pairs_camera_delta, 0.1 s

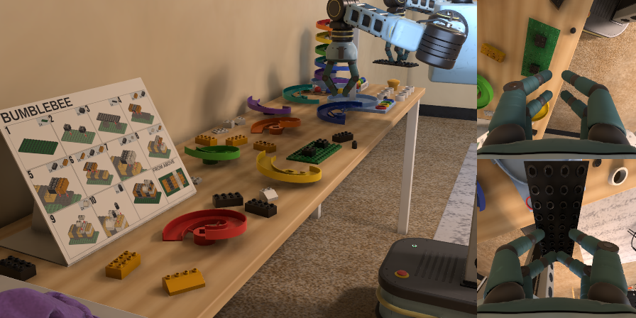R 603 -378 2189, 12 98 19, 72 -21 67, 34, tips 19 -25 131, 19 26 131, -19 6 126, -19 -7 126. L 281 -192 1622, 1 96 29, 98 5 -18, 13, tips 18 15 131, 19 -14 131, -19 -14 131, -19 14 131. Base. Camera 492, 0 -95 -30

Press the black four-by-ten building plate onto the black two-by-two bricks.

R: position x=+4 y=+0 z=-11 rotation rx=-0.5 ry=-1.4 rz=-0.5 grip=-15 thumb thumb_x=+0 thumb_y=+15 thumb_z=-5 index index_x=+0 index_y=-24 index_z=-8 middle middle_x=+0 middle_y=-4 middle_z=-2 ring ring_x=+0 ring_y=+3 ring_z=-2 | L: position x=+0 y=+0 z=+0 grip=+1 thumb thumb_x=+0 thumb_y=+0 thumb_z=+0 index index_x=+0 index_y=+0 index_z=-1 middle middle_x=+0 middle_y=+0 middle_z=-1 ring ring_x=+0 ring_y=+0 ring_z=+0
